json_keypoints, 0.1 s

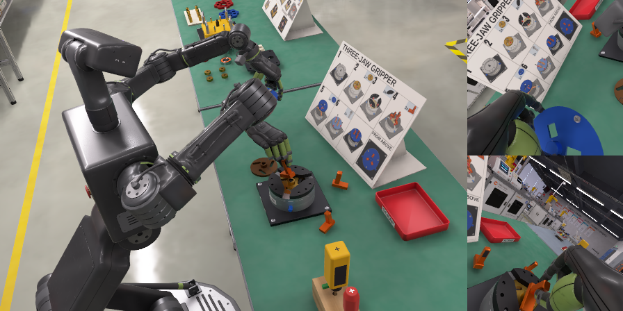R 449 -78 128, 11 -44 -89, 21 -87 45, 3, tips 15 34 124, 16 58 125, 7 45 63, -10 43 56, -22 42 51. L 563 231 151, -14 9 -99, -80 57 17, 48, tips 15 -4 125, 15 -90 126, 6 -45 63, -10 -43 56, -22 -42 51. Base. Camera -37 -978 1003, 27 73 -63, 89 -44 -12
{"right": {"points": [436.5, -25.5, 234.7, 447.0, -68.4, 122.6, 451.9, -88.1, 132.9], "thumb": [15.2, 33.6, 124.0], "index": [15.8, 57.6, 125.3], "middle": [6.6, 45.1, 62.6], "ring": [-10.0, 43.2, 55.7], "little": [-21.9, 41.6, 50.8]}, "left": {"points": [579.2, 219.5, 269.7, 535.4, 250.2, 157.0, 590.3, 211.3, 145.8], "thumb": [14.9, -4.0, 124.7], "index": [14.9, -89.7, 125.5], "middle": [6.3, -44.7, 62.8], "ring": [-10.4, -42.7, 56.3], "little": [-21.8, -41.6, 51.4]}, "base": [0.0, 0.0, 0.000]}

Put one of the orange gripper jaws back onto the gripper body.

{"right": {"points": [434.1, -17.4, 233.7, 444.8, -61.6, 122.2, 449.1, -79.1, 131.3], "thumb": [15.9, 44.7, 120.4], "index": [17.6, 46.9, 121.7], "middle": [6.6, 45.2, 62.5], "ring": [-10.2, 43.4, 55.6], "little": [-21.3, 41.1, 51.2]}, "left": {"points": [579.2, 219.5, 270.4, 541.2, 246.2, 156.5, 584.3, 215.8, 147.6], "thumb": [15.5, -23.9, 123.9], "index": [16.1, -68.3, 124.6], "middle": [6.3, -44.8, 62.7], "ring": [-10.6, -43.0, 56.1], "little": [-21.2, -40.9, 51.5]}, "base": [0.1, 0.0, 0.000]}
